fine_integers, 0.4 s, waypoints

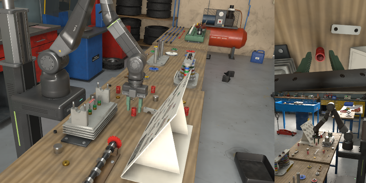R 503 -34 855, 0 0 -100, 100 1 0, 44. Base. Camera 797 -1052 1400, -25 88 -40, 96 29 5
50291,-3396,85504,22095,22287,-20,4399,0,0,0

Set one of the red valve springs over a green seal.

50296,-3441,85067,22147,22344,40,399,-4,6,0
